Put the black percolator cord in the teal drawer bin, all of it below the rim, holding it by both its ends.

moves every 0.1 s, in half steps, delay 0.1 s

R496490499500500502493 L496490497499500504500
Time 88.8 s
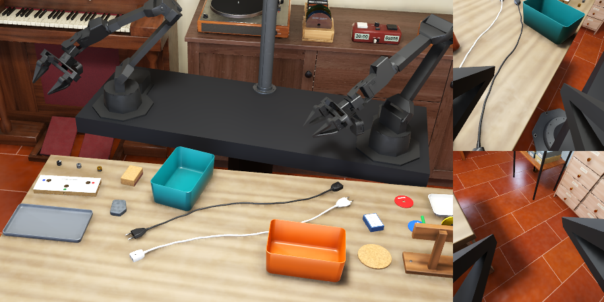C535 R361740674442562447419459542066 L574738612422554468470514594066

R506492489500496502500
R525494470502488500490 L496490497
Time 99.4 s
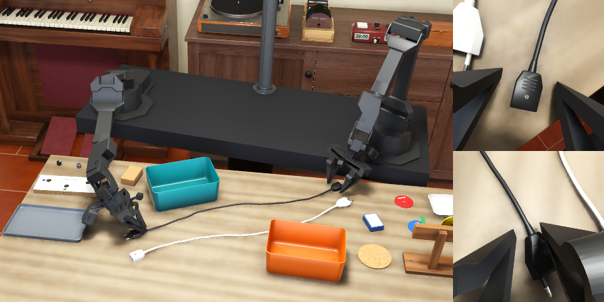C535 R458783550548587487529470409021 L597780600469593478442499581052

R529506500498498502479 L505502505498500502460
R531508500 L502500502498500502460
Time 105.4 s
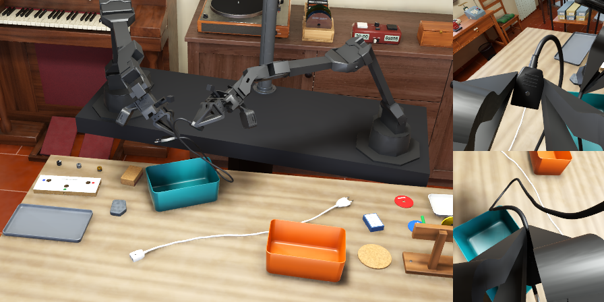C535 R480726584554575463496459409004 L492709575433543440460547579024

hold
R487464514492504498500 L484466507498500508500
R468462526492508500500 L465464519498500510500
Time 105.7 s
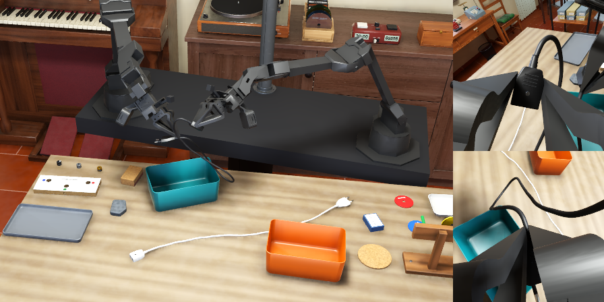C535 R480727584554575463496459409004 L491709575433543440460547579024

R442460541491514502500 L444464535499502514500
R423462547491518504500 L426466552501502516500
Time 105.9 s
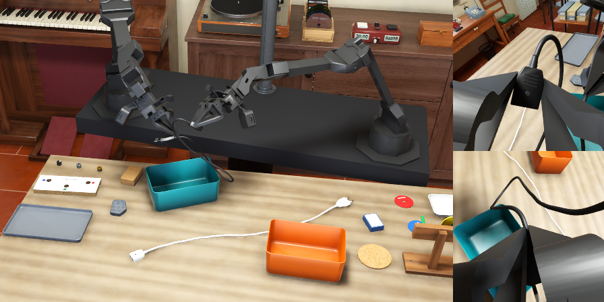C535 R479726586554576463495458409004 L490709575433543440459547578024

R415470548493520505500 L420472561501504516500
R421482545494520507500 L424482560501502516500
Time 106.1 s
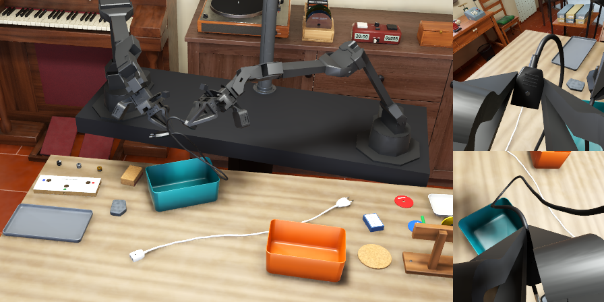C535 R474725590551576460493458410004 L485709577432542440458545579024

R444502535501516506500 L441500549498502518500
R468522526507510507500 L458520536494502517500
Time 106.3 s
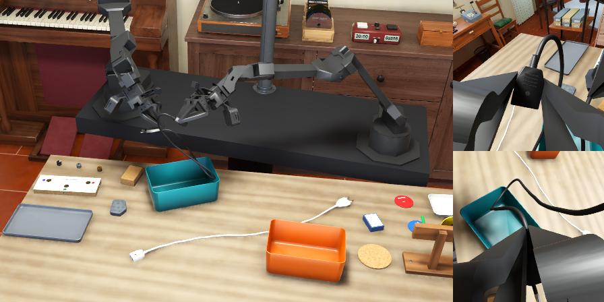C535 R468726594547577458489458410004 L479710582430541441458544579024

R496544511513506507500 L477542524490502516500
R514560501517504506500 L490566516487504514500
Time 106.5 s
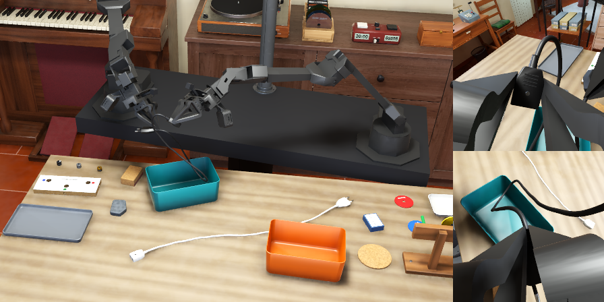C535 R465728596544580458487460409004 L475713585429538440456542579024

R532578494524500505500 L499584514486504509500
R540580494524498505500 L503580517484506509500
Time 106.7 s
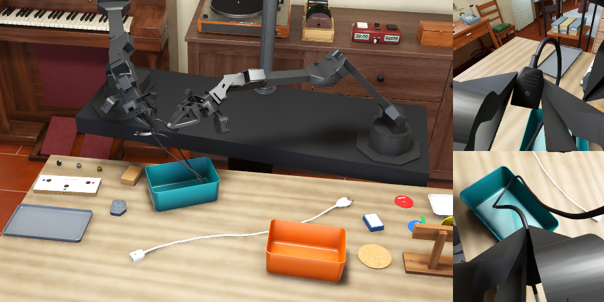C535 R464735597541583463486466407004 L474722586428534439453541578024

R539564490520498504500 L500566518484508507500
R535548489514498503500 L498554518485508505500
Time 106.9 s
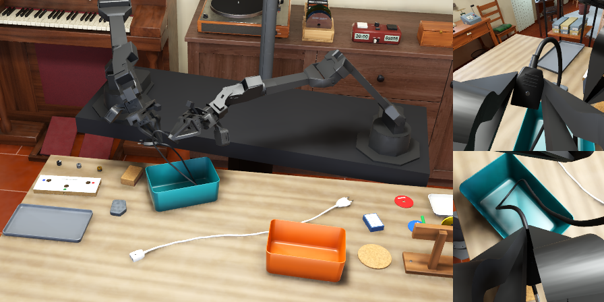C535 R467743597539587470487473405004 L475730586427530438452542577024

R527524489508498502500 L497532516
R518504491
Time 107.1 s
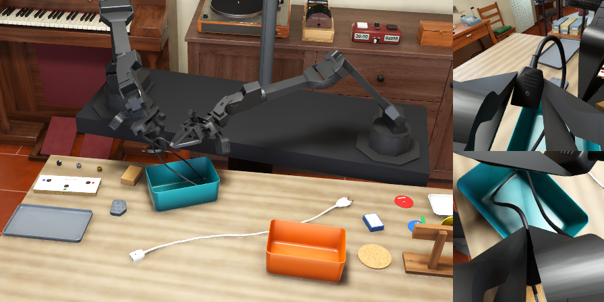C535 R469747597539588474487477404004 L475735586426528438453543577024

hold
hold
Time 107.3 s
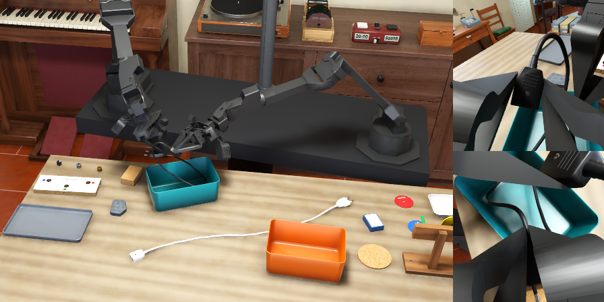C535 R470750597538589476488480403004 L475738587426527438453545576024

R508482489 L498482510
R506486483500490500500 L500488510510500502500
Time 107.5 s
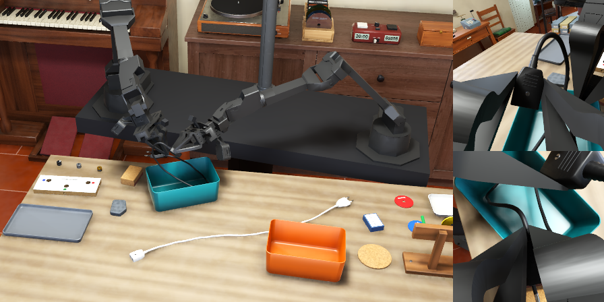C535 R470750597538590477488480403004 L475738587426527438454546576024

R503492476507480506500 L503494513523498499500
R500496469514472509500 L509502518536496495500
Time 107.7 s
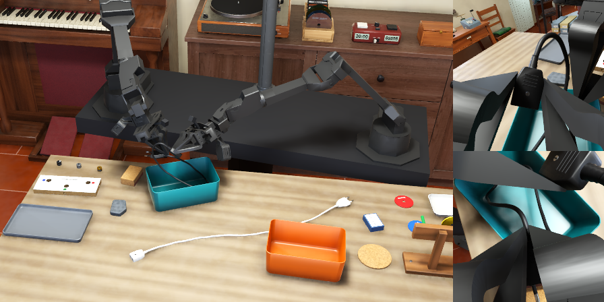C535 R470750596538590477489480403004 L475738587426528439454546576024

R497500467520468514500 L512506519544496493500
R502502472521470515500 L516512520546494493500
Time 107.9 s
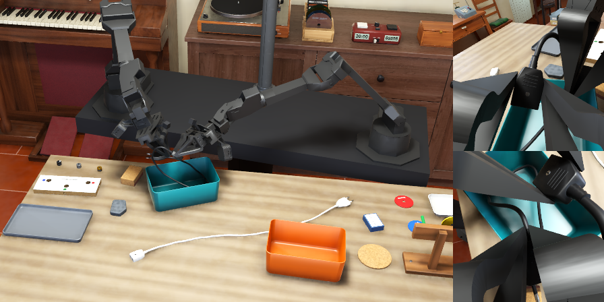C535 R471751595537592485497484401004 L476743588428536440455541579024

R510502480521472517500 L519520516544496493500
R522500490521478515500 L525534509539496490500
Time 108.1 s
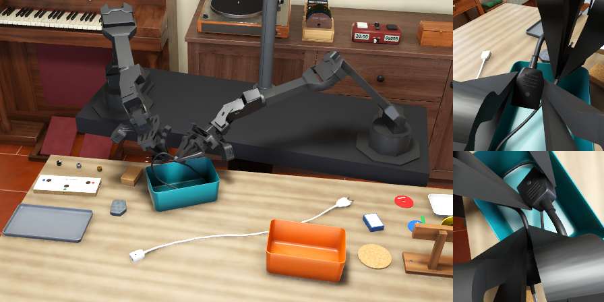C535 R470753593534594494506492401004 L478749590431547445457534584024

R533500497520482514500 L529548508533498486500
R537504497515488507500 L529558508530498482500
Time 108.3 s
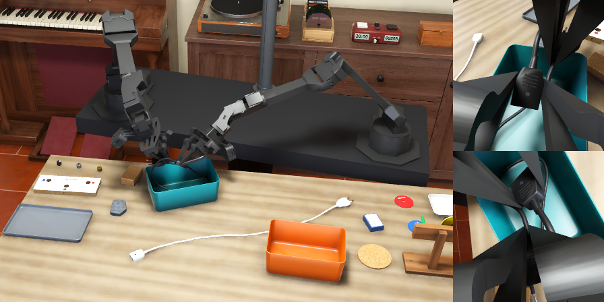C535 R471755592528596506514502401004 L480755591434558451457525587024

R536514495510490502500 L527560510527498479500
R530524486506492493500 L521556506526498475500
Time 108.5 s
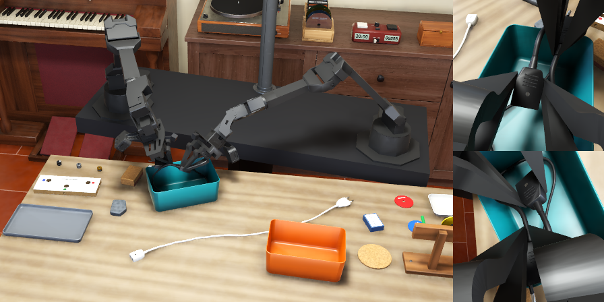C535 R473756593526596511516507402004 L482759592437563455458521588024

R525532477501494486500 L514542503524498474500
R522540472496496479500 L506522499521498476500
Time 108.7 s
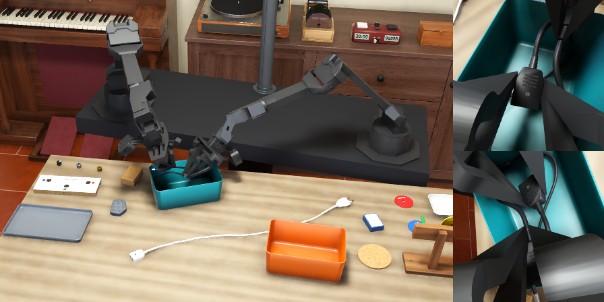C535 R474759593525596514518510402004 L485767593443572460460519590024

R519544465495498474500 L502514498519498475500
R516546464493500474500 L500510498517498477500
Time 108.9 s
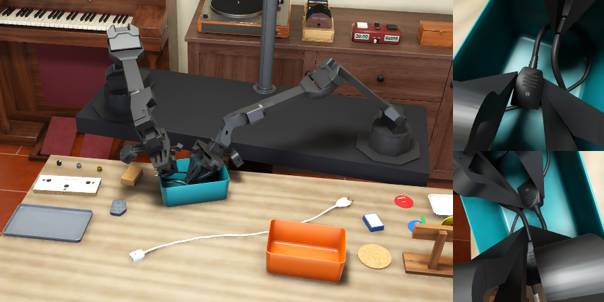C535 R476764592529594516521510403004 L487771593450579464461516591024

R513550466495500474500 L499508504517500479500
R511544466494500478500 L494500507514500482500
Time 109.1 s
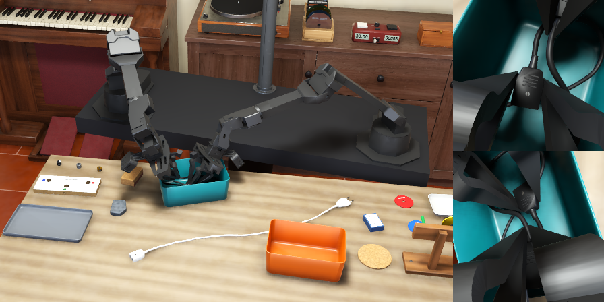C535 R478768590535592516523508403004 L488775592457585468461515591024

R506536469494500480500 L492494511513502486500
R499522473 L488484510507502493500
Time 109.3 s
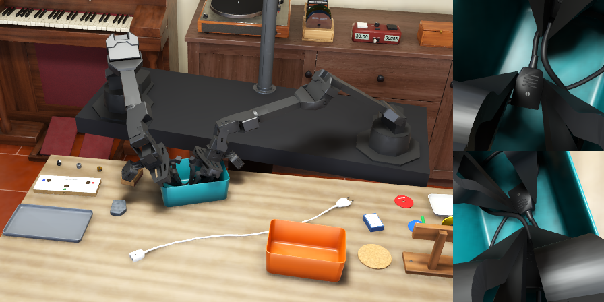C535 R479773588540590516524506403004 L489778592464589472462514591024

hold
hold
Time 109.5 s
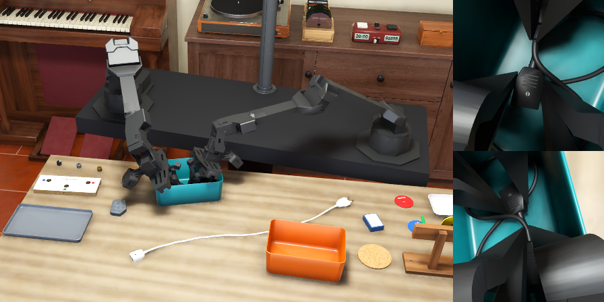C535 R479777587543589516525506403004 L490779593468591475462512592024

hold
hold
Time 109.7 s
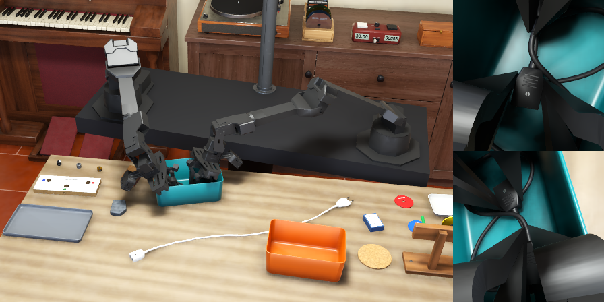C535 R478778587544588516524505403003 L490779593469592475462512592024

hold
hold
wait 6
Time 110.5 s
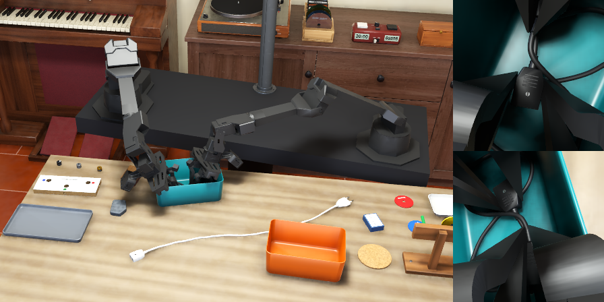C535 R478778587544588516524505403003 L490779593469592475462512592024

hold
hold
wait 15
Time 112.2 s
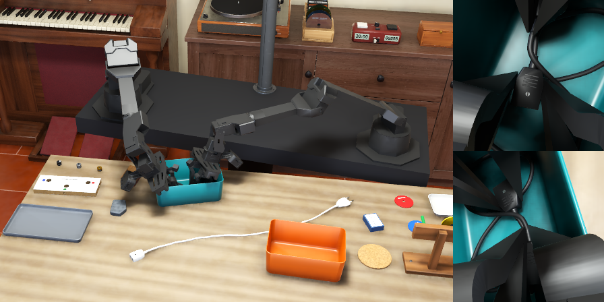C535 R478778587544588516524505403003 L490779593469592475462512592024

hold
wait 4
L489462496498500508500
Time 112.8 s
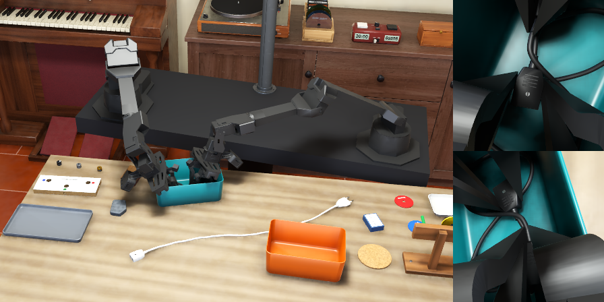C535 R478778587544588516524505403003 L490779593469592475462512592024

hold
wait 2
R507482487495500497514 L488462498496500507515
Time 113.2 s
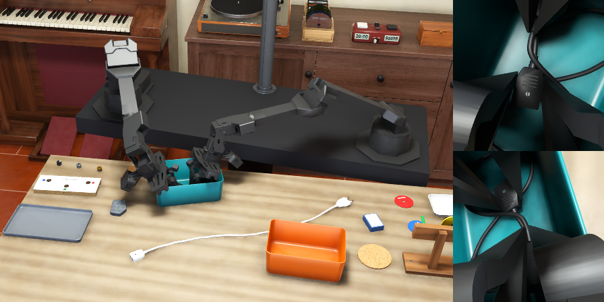C535 R478778587544588516524505403003 L490779593469592475462512592024

hold
hold
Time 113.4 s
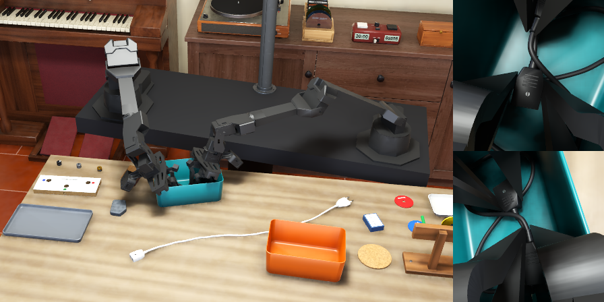C535 R479778587544588516524505403017 L490779593469592475462512592029

hold
R504480489
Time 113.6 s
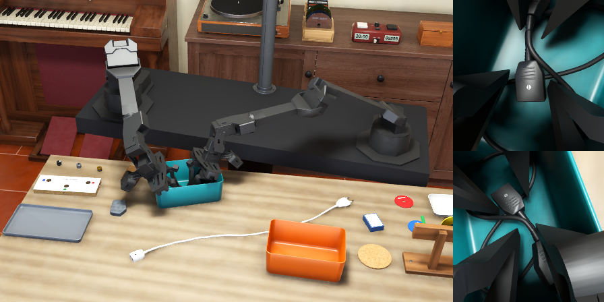C535 R479778586544588516524505403017 L490779592469592475462512592039

R502466490 L491454504499502506500
R498450491 L492442511499504506500
R493426493 L495422513
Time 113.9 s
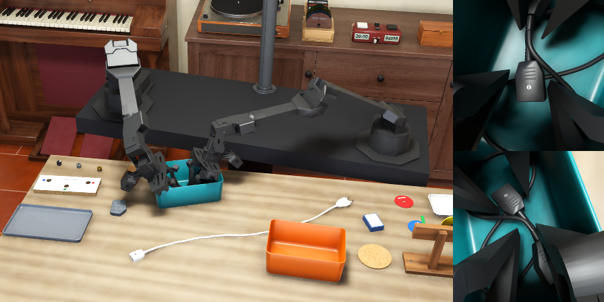C535 R479778587544588516524505403017 L490779592469592475462512592039

R488400491 L497398514
R484378489 L497374514
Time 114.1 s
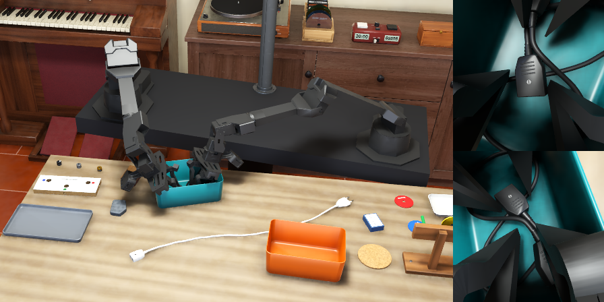C535 R478777587544588517524507403017 L490779593470592476463512592039

R482372488491502496511 L501362515496502511505
R485382495 L513358517494502519500
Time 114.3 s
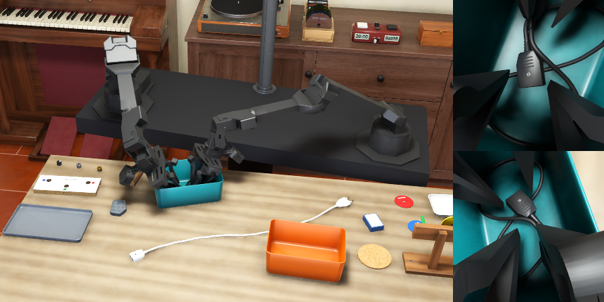C535 R477771588544588518525507403017 L491774594470592476463512592039

R489396504489504496516 L529354518492502529509
R495414513 L549348520491500543500
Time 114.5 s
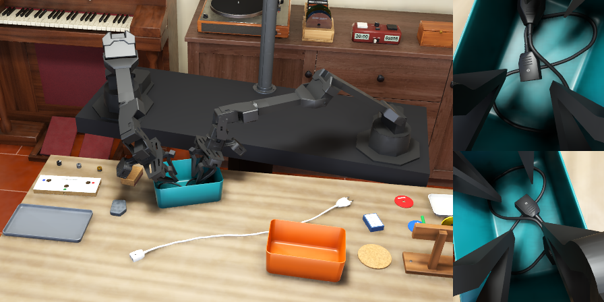C535 R476765588544588518524507403028 L492768595470592476463512592044

R501434527489506494500 L569346520489498555500
R505450534489506494500 L585348522487498565500
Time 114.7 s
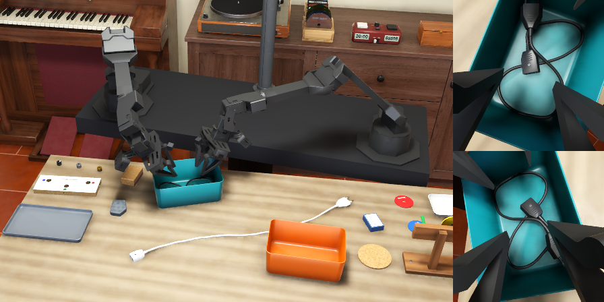C535 R475759590545588516524505403039 L497757597460588474462510592050

R512458539489506492500 L596356520484498568500
R518466553488504491500 L594374517485498564500
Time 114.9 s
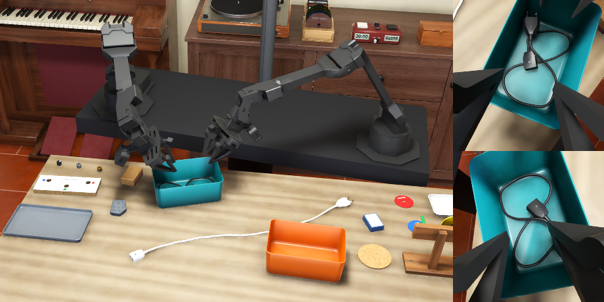C535 R475758592546588515522505403039 L502750598451582471460508591050

R523474568486504491500 L583394513487500554500
R527482579486504491500 L559422510492502539500
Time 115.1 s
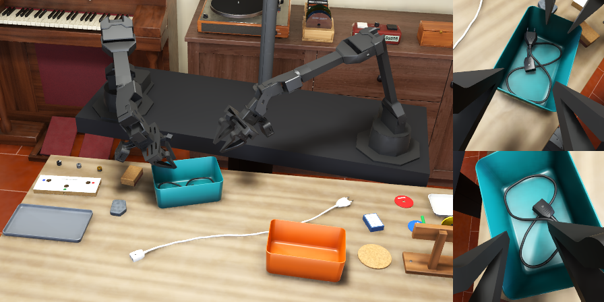C535 R475758596547587513520503402039 L510742600438571468457504590050

R525490579486506491500 L535442507493504525500
R519488557488504491500
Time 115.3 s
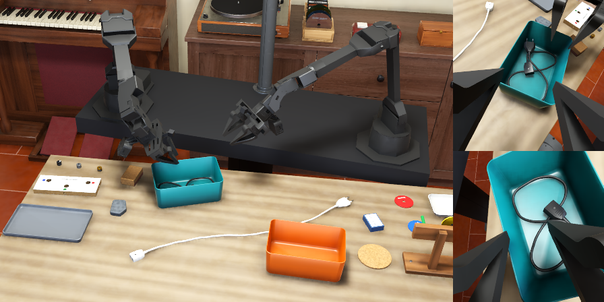C535 R477758603549587510519500402039 L516737601429562466457501590050

R512484531
R508478512 L503466496498500510500
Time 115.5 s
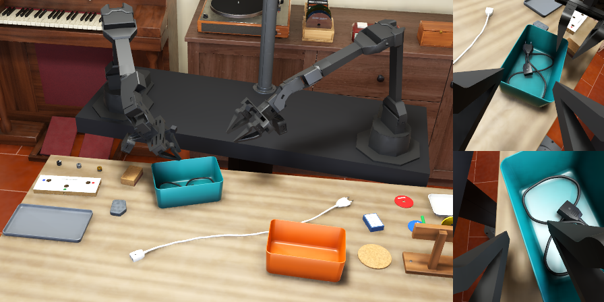C535 R478759608550586508518499402039 L517736602428561466458501591050

hold
hold
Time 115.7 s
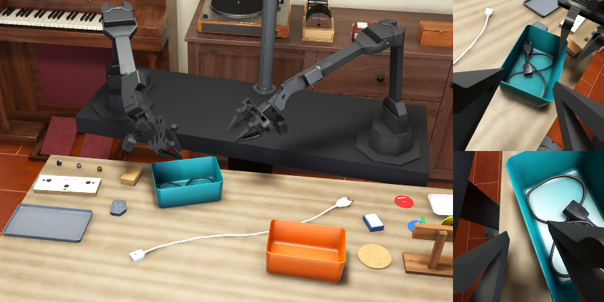C535 R478760609551586507517498401039 L517736602428561466459501591050

R509488496493498496497
R513502495493496496490
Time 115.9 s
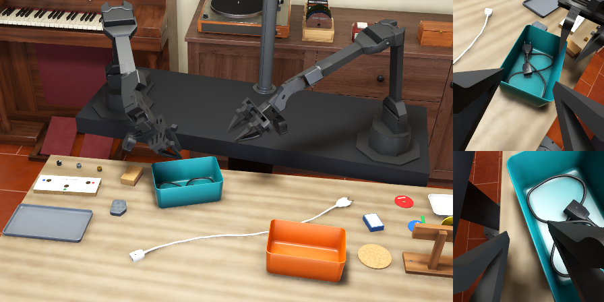C535 R478760610551586507517498401039 L517736602428560467459501591050

R516520493
R519538496496494497495
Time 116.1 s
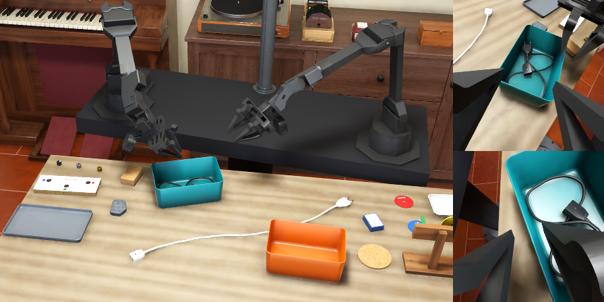C535 R479760609551586506517496402029 L517736602428560467459501591050

R519546498
R519540498498494500476
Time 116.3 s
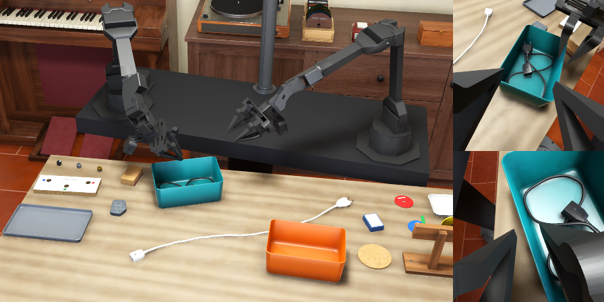C535 R479763609552586506518495402024 L517736602428560467459501591050

R515526499
R511514498500498500500
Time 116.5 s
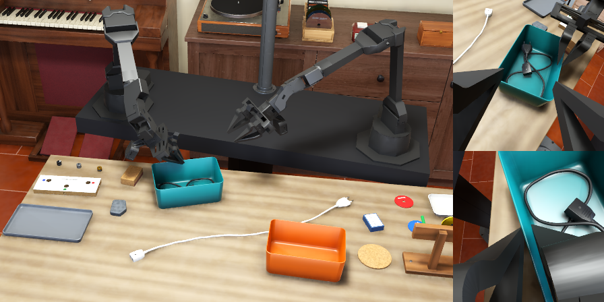C535 R481767609552585506520495402003 L517736602428560467459501591050

hold
R504512503502498502500
